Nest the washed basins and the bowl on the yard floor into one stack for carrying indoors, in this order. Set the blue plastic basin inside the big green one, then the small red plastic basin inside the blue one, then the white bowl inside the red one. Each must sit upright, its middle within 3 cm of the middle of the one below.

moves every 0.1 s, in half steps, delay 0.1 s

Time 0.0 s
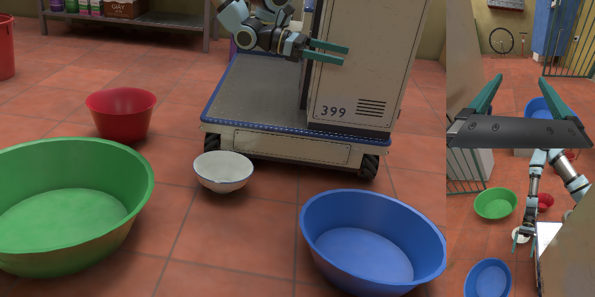C529 R580567503593506465464504407080e464498550

hold
R499502498498500501500
R499510496497498505495
R498522494495494512500
R496534490490492519492
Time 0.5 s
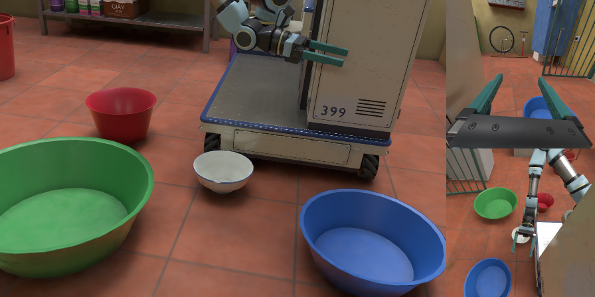C529 R579568502594508466465502406075e464498549

R494544484487490525500
R491552481485488529495
R493554480484488530500
R493554480484488530496
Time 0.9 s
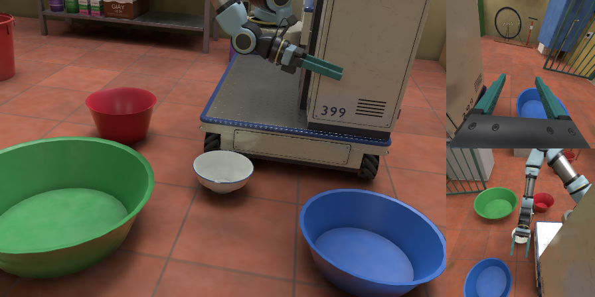C529 R578579498593523471474487404065e468495546

R491552481485488532500
R490552479485488532496
R490552479485488532500
R490552479485488532497
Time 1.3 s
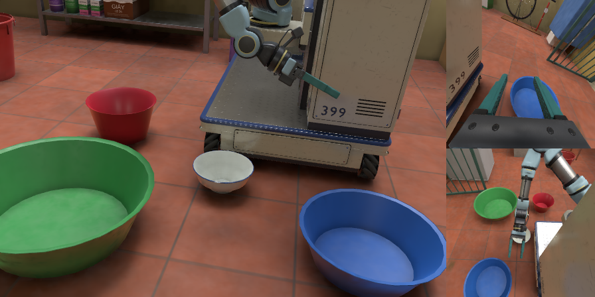C529 R576591494588540476488471405057e474494540

R489550478484488530500
R490550477484488530496
R490548477485488532500
R489548478485488532497
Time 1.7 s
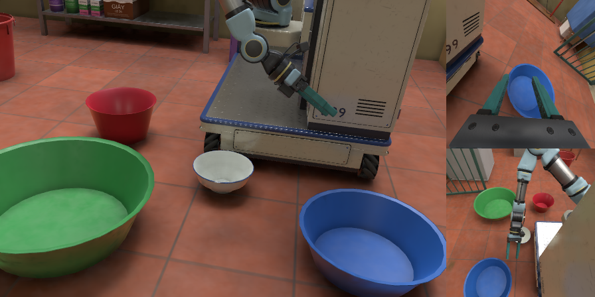C529 R574602489579557478504459409050e479493534

R487550479484488533500
R489550478484488530497
R489552478484488530500
R489556478485488532500e464572483
